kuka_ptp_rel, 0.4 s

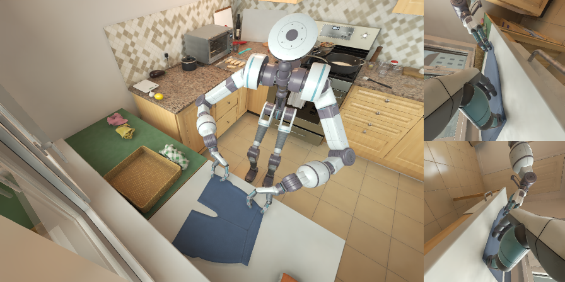R joints 39 51 -33 114 62 -34 -72, 666 -178 780, 71 6 -70, 0 100 8, 50, tips 20 23 153, 29 93 155, 6 92 154. L joints 47 38 -33 104 60 -42 -75, 749 124 781, 71 -6 -70, 0 100 -8, 49, tips 20 -24 153, 30 -94 154, 6 -92 154. Torso joints 450. Base. Camera 1302 172 1859, -60 -36 -71, -48 88 -4

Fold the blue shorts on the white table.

R: PTP_REL {A1 -0.20, A2 0.15, A3 0.05, A4 -0.04, A5 0.55, A6 0.74, A7 -0.51}
R: GRIP(34.7)
R: SET_thumb({thumb_x -0.7, thumb_y 3.2, thumb_z -0.1})
R: SET_index({index_x 0.1, index_y -3.7, index_z 0.3})
R: SET_middle({middle_x 0.0, middle_y -4.4, middle_z -0.2})
L: PTP_REL {A1 -0.08, A2 -0.01, A3 -0.05, A4 -0.17, A5 0.10, A6 0.19, A7 -0.22}
L: GRIP(36.5)
L: SET_thumb({thumb_x -0.3, thumb_y -1.9, thumb_z 0.0})
L: SET_index({index_x -0.3, index_y 2.5, index_z 0.1})
L: SET_middle({middle_x 0.0, middle_y 4.3, middle_z 0.5})
